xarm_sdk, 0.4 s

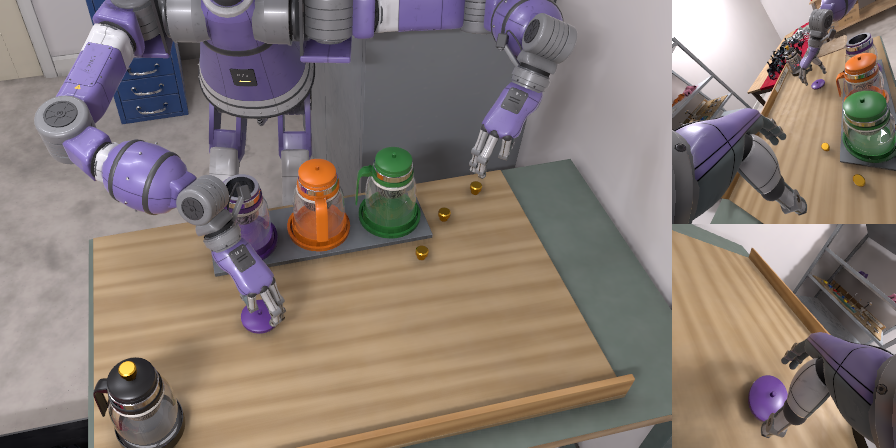R 564 84 72, 0 0 -100, 70 71 0, 86, tips 15 -3 124, 24 97 126, 6 97 126, -10 40 66. L 350 500 250, -1 0 -100, -82 57 1, 87, tips 15 4 124, 24 -98 125, 6 -98 125, -10 -40 66. Base. Camera 1325 257 1125, -67 -3 -74, -4 100 0
right.set_servo_cartesian([564.3, 83.5, 72.4, 179.9, 0.0, 135.4])
right.set_gripper_position(759)
right.move_thumb(15.1, -3.5, 124.4)
right.move_index(24.1, 97.1, 125.6)
right.move_middle(6.1, 97.4, 125.7)
right.move_ring(-9.9, 40.3, 65.9)
left.set_servo_cartesian([350.3, 500.2, 249.7, 179.7, -0.2, -125.1])
left.set_gripper_position(770)
left.move_thumb(14.6, 4.3, 124.3)
left.move_index(23.7, -97.6, 125.3)
left.move_middle(6.4, -97.6, 125.2)
left.move_ring(-9.8, -40.0, 65.9)
base.move(0.0, 0.0, 0.0)

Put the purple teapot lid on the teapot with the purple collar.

right.set_servo_cartesian([565.3, 82.8, 35.3, 179.9, 0.0, 135.4])
right.set_gripper_position(755)
right.move_thumb(15.1, -3.4, 124.4)
right.move_index(24.1, 97.5, 125.5)
right.move_middle(6.0, 96.7, 125.7)
right.move_ring(-9.9, 40.0, 65.4)
left.set_servo_cartesian([350.3, 500.1, 249.7, 179.7, -0.2, -125.1])
left.set_gripper_position(771)
left.move_thumb(14.6, 4.3, 124.4)
left.move_index(23.7, -97.8, 125.2)
left.move_middle(6.3, -97.7, 125.2)
left.move_ring(-9.9, -40.7, 65.6)
base.move(0.0, -0.1, 0.0)
